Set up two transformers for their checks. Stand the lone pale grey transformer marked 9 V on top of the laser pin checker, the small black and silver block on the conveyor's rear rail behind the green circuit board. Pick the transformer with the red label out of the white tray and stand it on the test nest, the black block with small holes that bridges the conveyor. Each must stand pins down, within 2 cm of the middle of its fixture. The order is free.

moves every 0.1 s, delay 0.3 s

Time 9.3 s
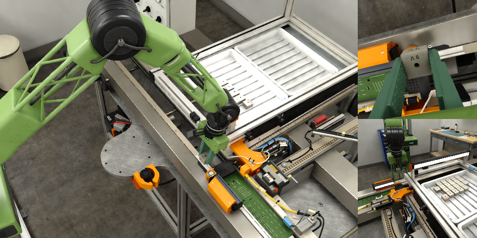C549 R526801458482598489446500584031e464650446

R551495489
R551497489
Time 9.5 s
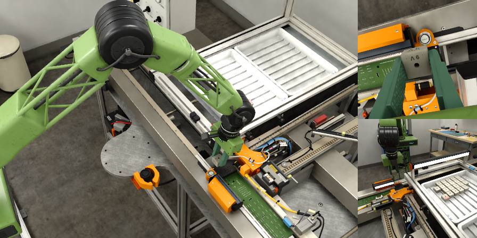C549 R539799454482598489446500584031e471656441

R552498490
R551500492
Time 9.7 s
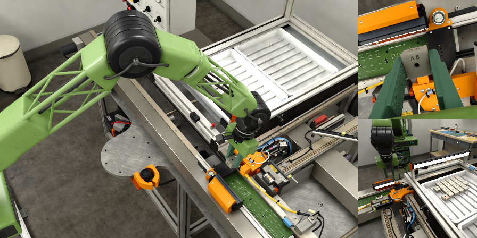C549 R551798451482598489446500584031e475662439

R545508493
R536516495500499499500
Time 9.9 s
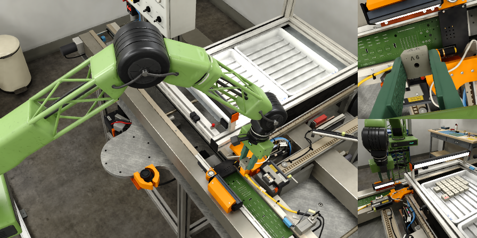C549 R560797449482598489446500584031e478666438

R521517498
R508514500
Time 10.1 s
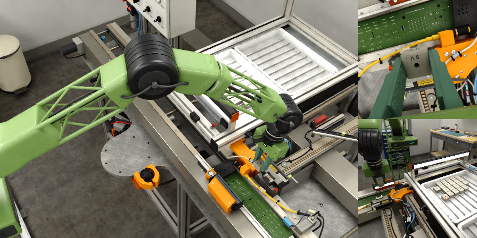C549 R571798448482598489446500584031e483674437

R502507500
R500503500
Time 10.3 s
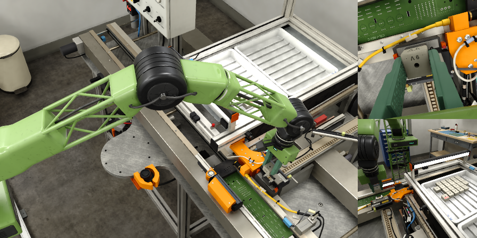C549 R578803446482598489445500584031e490685436

hold
hold
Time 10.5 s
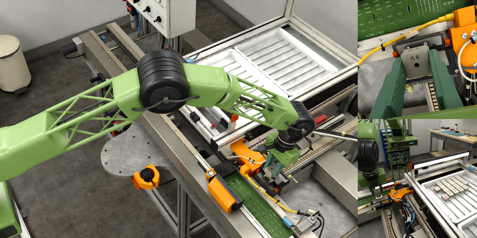C549 R579804447483598488445500584031e490686436

R499505500
R499510500
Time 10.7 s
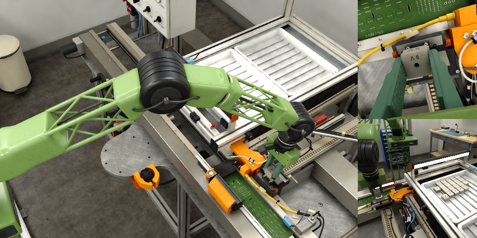C549 R579805446483598489445500584031e490686436

R500511500
R500509500
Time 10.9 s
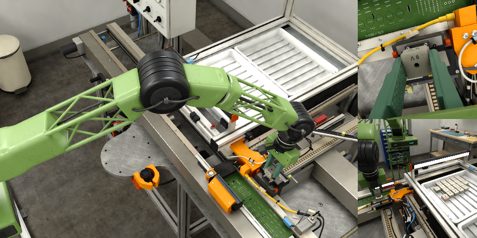C549 R579805446483598489445500584031e490686436

R500506500
R500504500
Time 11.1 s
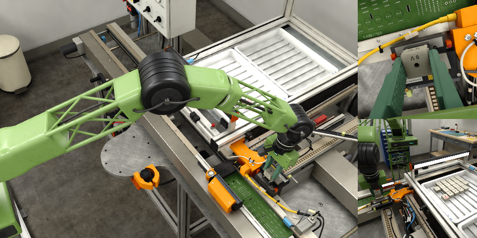C549 R579808446483598488445500584031e491688436

R499502500
R499501500
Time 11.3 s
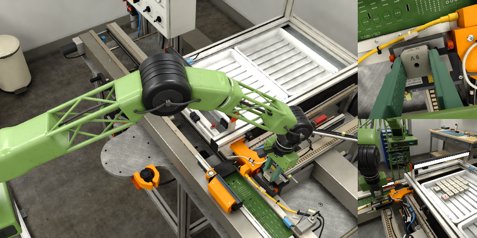C549 R579809446483598489445500584031e491688436

hold
hold
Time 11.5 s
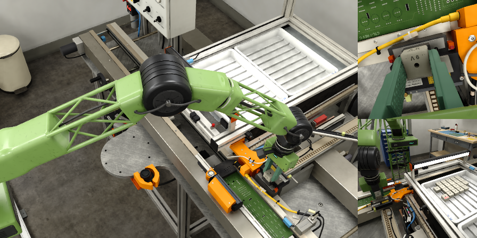C549 R579810446483598488445500584031e492689436

R500501500501501500519
hold
R500501500500500500500
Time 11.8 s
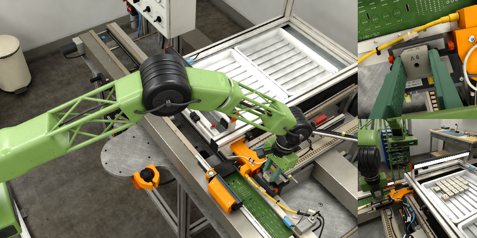C549 R578810446483598488445500584031e491689437

hold
hold
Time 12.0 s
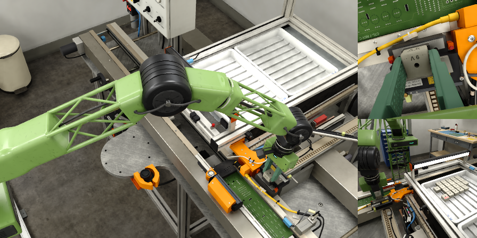C549 R578810446483598489446500584035e491689436

hold
hold
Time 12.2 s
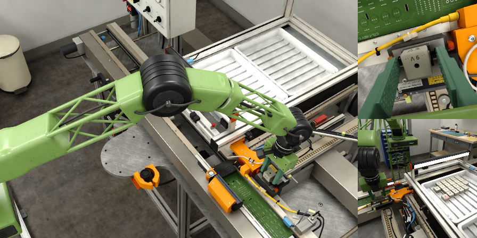C549 R578810446483598489446500584050e492689436

hold
R500494500
R500486500
R500474501500499500500
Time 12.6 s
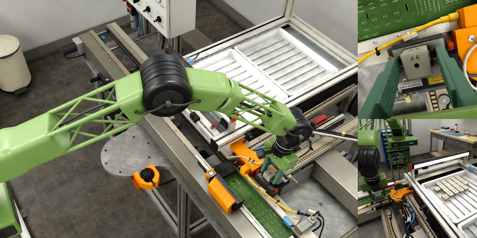C549 R578810446483598489446500584050e492689436

R500466503500497500500
R500464511501492500500
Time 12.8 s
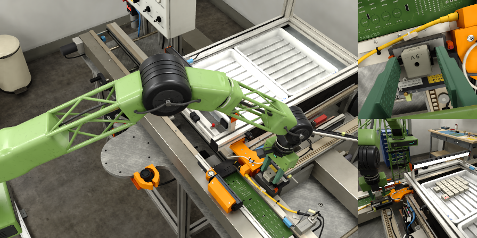C549 R578808446483598489446500584050e491688436

R500467520502486500500
R500478529502483500500
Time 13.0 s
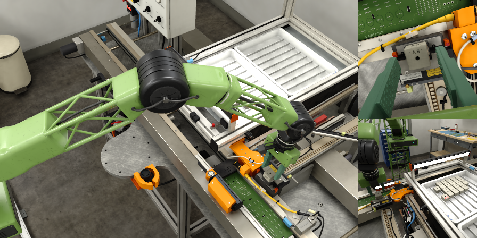C549 R578802447483598489444500583050e490685436

R499489533503483499500
R499495535503483499500
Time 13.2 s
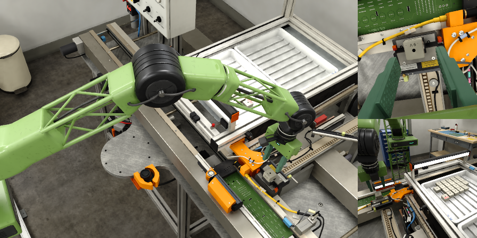C549 R578794450484598489438499579050e487681437

R499496535502483500500
R499498536502483500500
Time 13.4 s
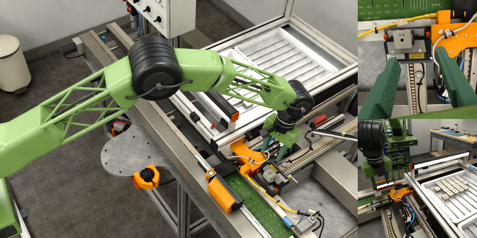C549 R578790459486598489426497567050e485678443

R499498537503483499508
R499497536503482499500
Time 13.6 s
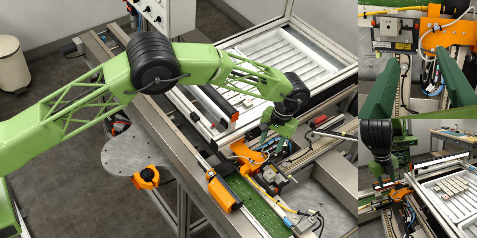C549 R578788467488599489418497556050e484678447

R499498536503482499500
R498500536503483499500
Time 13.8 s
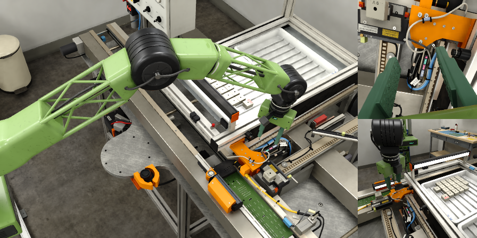C549 R578788473489599489412496548050e483678450

R497498536502483499500
R497499536502483500500
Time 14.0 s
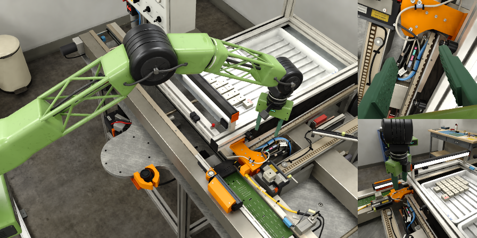C549 R577788481492599490406496535058e482678454

R497501537503483500500
R497501536503483499500
